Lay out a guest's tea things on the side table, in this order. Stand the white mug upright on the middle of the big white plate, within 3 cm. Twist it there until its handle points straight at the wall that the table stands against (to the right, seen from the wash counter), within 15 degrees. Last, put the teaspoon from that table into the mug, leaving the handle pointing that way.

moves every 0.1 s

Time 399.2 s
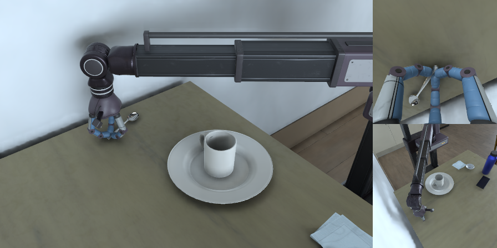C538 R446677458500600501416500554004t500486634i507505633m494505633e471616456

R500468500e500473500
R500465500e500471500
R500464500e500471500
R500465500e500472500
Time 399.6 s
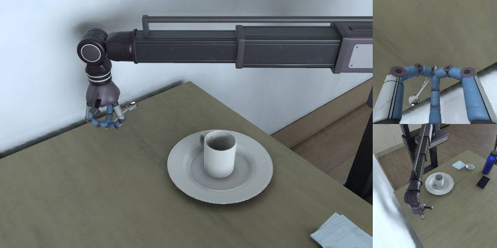C538 R446667458500600501416500554004t500486634i507505633m494505633e471607456

R500468500e500472500
R500476500e500476500
hold
hold
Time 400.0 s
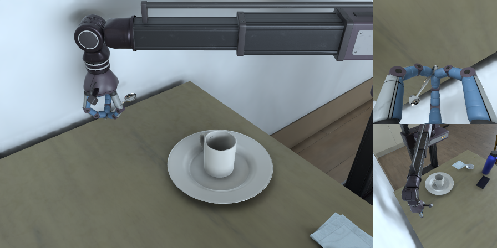C538 R446660458500600501416500554004t500486634i507505633m494504633e471598456

hold
hold
R505500497498499502500
R512499494495498505500
R521498490492497508500
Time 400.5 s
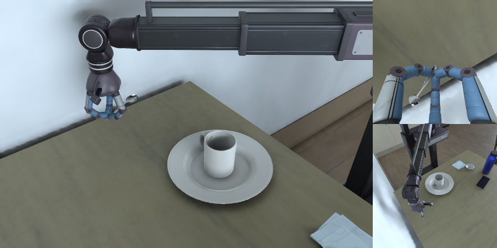C538 R448659456497600497415499552004t500486634i507505633m494505633e474598456

R528497487489497511500
R534495483487496513500
R538492481485496515500
R541488479485495515500
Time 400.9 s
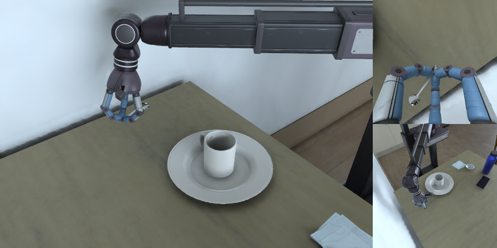C538 R459658450482597482413493549004t500486634i507505633m494504633e492598459

R542486479485495516500
R541483479485495516500
R541481480485495516500
R540478480485494515500
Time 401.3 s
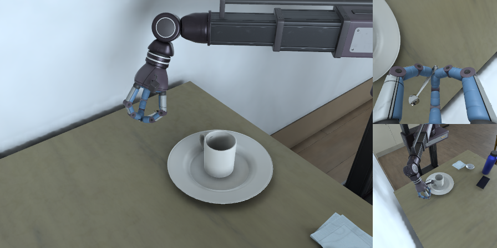C538 R471653444468589466412486546004t500486634i507505633m494504633e516598462

R540476479485494515500
R540473479485494515500
R540471480484495516500
R542469479484494515500
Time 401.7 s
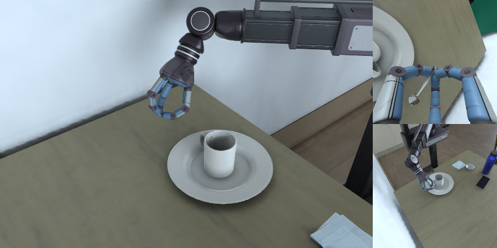C538 R485644436456574449412478543004t500486634i507504633m494504633e536598464

R543468477485494515500
R544468475485494515500
R546468473486495514500
R548471471487495511500
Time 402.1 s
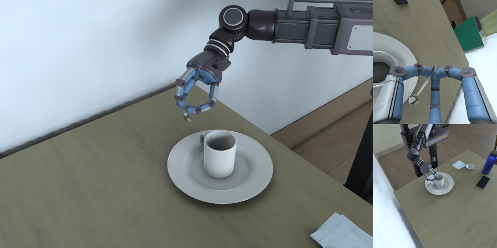C538 R499632427449556434414471542004t500486634i507504633m494504633e555598464

R548476469489495508500
R544483470492495504500
R539490472495495501500
R531495477497496499500
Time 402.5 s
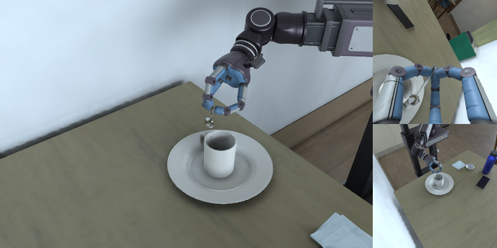C538 R515626417449545426414469541004t500486634i507504633m494504633e571598460

R523499482
R513500489
hold
hold
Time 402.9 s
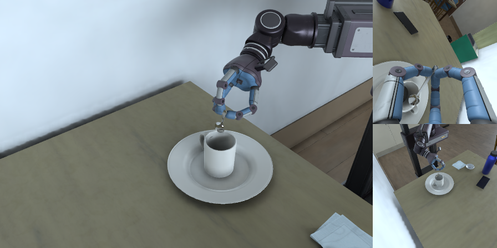C538 R521625412451544425413471539004t500486634i507504633m494504633e576598456

hold
R500501500
R500505500e499505501
R500512500e499513501
R500522500e499521501
R500530500e498526500
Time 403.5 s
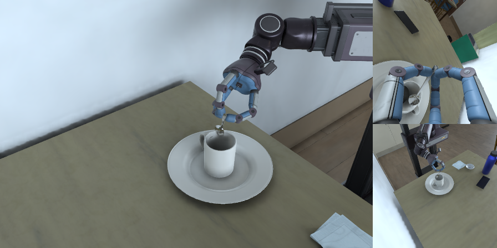C538 R521628412451544425413471539004t500486634i507504633m494504633e576601456

R500536500e498528499
R500535500e498529499
R500533500499500500500e498528500
R500531500e499528500
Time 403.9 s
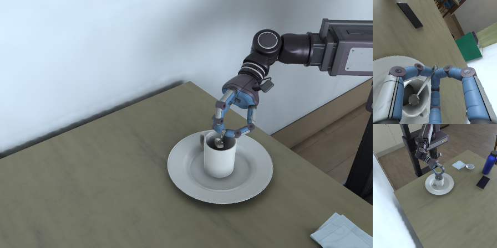C538 R521639412452546425412471539004t500486634i507504633m494504633e575611456

R500530500e499528501
R500525500e500528502
R500516500e500520502
hold
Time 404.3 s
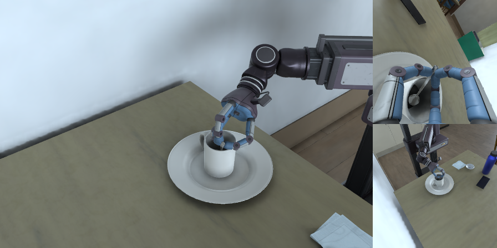C538 R521648412452545425413471539004t500486634i507504633m494504633e575621456

hold
hold
Rt500504497m504497497
Rt500503497i499499498m500499498
Rt500500498i504502499m495502499
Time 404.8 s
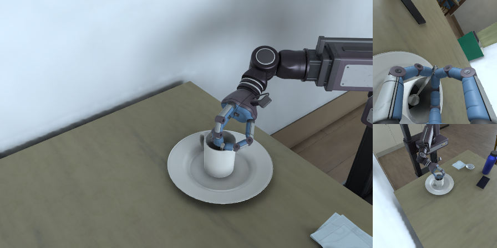C538 R521648412452544425413471539004t500486633i507505632m494505632e575621456

Rt500499499i506503500m492503500
Ri507503501m492503501
Rt500499500m496502501
Ri502501500
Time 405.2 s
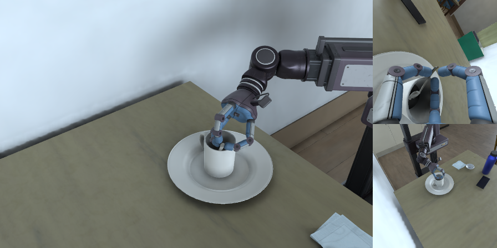C538 R521648412452544425413471539015t500485633i514508632m487508632e575621456

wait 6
R500499500
R500494500e500494501
R500485500e500485501
R500475500e500477501
R500468500e500473501
